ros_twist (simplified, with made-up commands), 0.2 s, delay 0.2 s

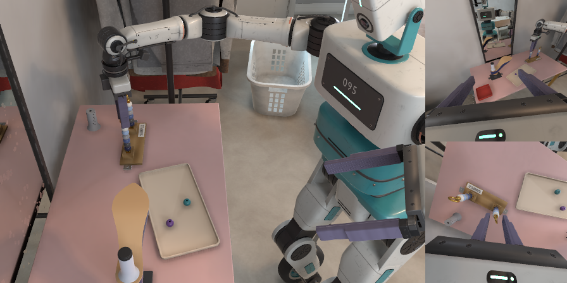R 591 -412 932, 0 0 -100, 6 100 0, 36. L 416 288 1227, 66 -57 -48, -63 -77 5, 128. Base. Camera 793 652 1774, -32 -68 -66, -91 41 1

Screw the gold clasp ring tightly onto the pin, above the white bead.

right_twist: {linear: {x: 0.000, y: 0.000, z: 0.000}, angular: {x: 0.00, y: 0.00, z: 0.00}}
right_gripper: {position: 0.000}
left_twist: {linear: {x: 0.000, y: 0.000, z: 0.000}, angular: {x: 0.00, y: 0.00, z: 0.00}}
left_gripper: {position: 0.128}
cmd_vel: {linear: {x: 0.000, y: 0.000}, angular: {z: 0.00}}
